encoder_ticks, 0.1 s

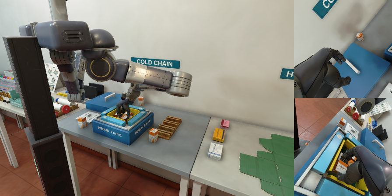R joints 34 73 -113 107 85 -46 -37, 304 -5 108, 3 -7 -100, -29 95 -7, 33, tips 14 22 124, 23 70 126, 6 70 125, -10 43 55, -22 42 51. L joints 53 27 -8 119 32 -114 -24, 382 390 252, 0 0 -100, -100 0 0, 48, tips 15 -15 124, 23 -78 125, 6 -78 125, -10 -40 66, -21 -39 60. Torso joints 707. Base. Camera -213 -775 589, 63 69 -36, 74 -68 0
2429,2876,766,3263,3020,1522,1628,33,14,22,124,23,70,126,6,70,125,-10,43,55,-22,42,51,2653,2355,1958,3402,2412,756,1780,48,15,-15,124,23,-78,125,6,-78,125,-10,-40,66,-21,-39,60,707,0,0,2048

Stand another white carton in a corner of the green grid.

2429,2876,766,3261,3019,1522,1628,18,16,33,122,23,64,124,6,66,124,-10,44,55,-21,41,51,2652,2355,1958,3401,2412,757,1780,48,15,-14,124,23,-79,125,7,-78,125,-10,-40,67,-21,-39,59,707,0,0,2048
